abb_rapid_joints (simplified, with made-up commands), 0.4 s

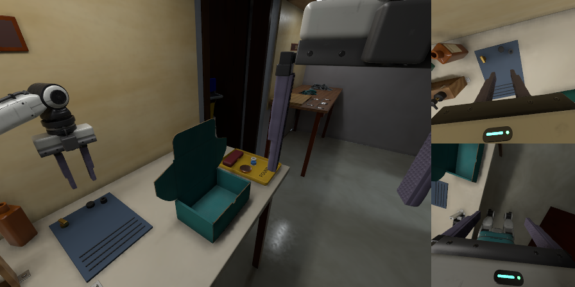R joints 144 10 -105 78 -38 98 -115, 374 -12 392, 0 0 -100, 0 -100 0, 128. L joints 103 84 -90 76 88 -102 67, 387 607 163, 0 0 -100, 96 -27 0, 42. Torso joints 363. Base. Camera 153 39 522, 80 38 -45, 43 -90 0
T_ROB_R: MoveAbsJ [143.8,9.5,-105.3,78.0,-37.7,97.9,-115.2], v10, fine, tool0;
T_ROB_R: g_MoveTo 128.0;
T_ROB_L: MoveAbsJ [102.6,84.2,-90.2,76.4,88.4,-102.4,66.6], v10, fine, tool0;
T_ROB_L: g_MoveTo 41.8;
Set_torso [363.2];
Set_base [0.0,0.0,0.0];

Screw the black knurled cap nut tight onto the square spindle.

T_ROB_R: MoveAbsJ [143.7,9.5,-105.3,78.0,-37.7,98.0,-115.3], v10, fine, tool0;
T_ROB_L: MoveAbsJ [96.6,81.9,-92.4,67.0,89.3,-94.2,76.7], v150, fine, tool0;
Set_base [-0.3,-0.1,0.0];
